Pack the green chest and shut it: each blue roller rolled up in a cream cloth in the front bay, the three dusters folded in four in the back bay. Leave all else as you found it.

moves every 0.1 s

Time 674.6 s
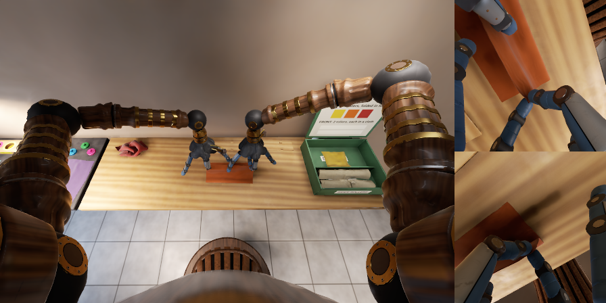C557 R532695358504597478516478404000t500490675i624500674m500507674r385500677e608566342 L476695358508597479532478408000t500509676i615500677m499491677r376500674e382587334 E500556

R500510514497500499500 L500510513497499499500
R499512513497500500500 L500511513497499499500
R500513513497500500500 L500513514497500499500e512516502
R501514513497500499500 L500514513498500499500
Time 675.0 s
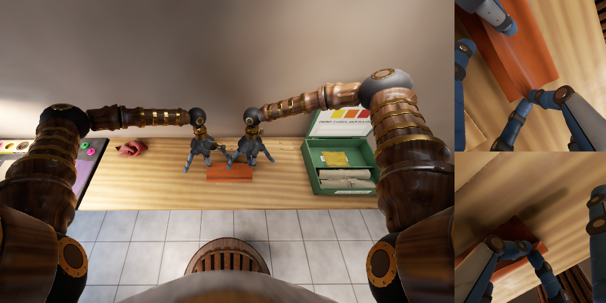C557 R532701364505596473516472405000t500490675i624500674m500507674r385500677e604572344 L476701365510596474532472410000t500509676i615500677m499491677r376500674e386592334 E500556

R500514512497500499500 L500514512498500499500
R500513511498500499500 L500513510497500499500
R500510508498500499500 L500510508497500499500
R500508506498500499500 L500508505498500499500
